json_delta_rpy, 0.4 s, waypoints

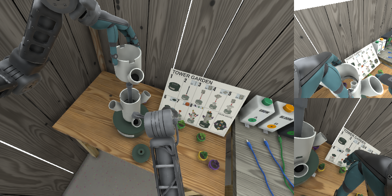R 479 -84 251, 0 0 -100, 100 0 0, 96, tips 15 -12 123, 21 106 124, 4 106 125, -13 107 122. L 508 110 507, -2 -33 -94, -100 8 0, 93, tips 15 7 124, 21 -101 125, 4 -100 126, -12 -95 122. Base. Camera 202 -142 779, 54 28 -79, 52 -85 5

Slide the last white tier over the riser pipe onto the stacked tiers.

{"right": {"position": {"x": -0.1, "y": 0.0, "z": -0.2}}, "left": {"position": {"x": 2.8, "y": -0.2, "z": -93.8}, "rotation": {"roll": 0.8, "pitch": 0.3, "yaw": -1.4}, "grip": 0.81, "thumb": {"thumb_x": 0.5, "thumb_y": -29.7, "thumb_z": 3.4}, "index": {"index_x": -1.1, "index_y": 18.8, "index_z": 2.9}, "middle": {"middle_x": 0.1, "middle_y": 9.9, "middle_z": 0.6}, "ring": {"ring_x": 1.3, "ring_y": 4.1, "ring_z": 0.5}}, "base": {"forward": 0.1, "left": 0.0, "turn_left": 0.0}}
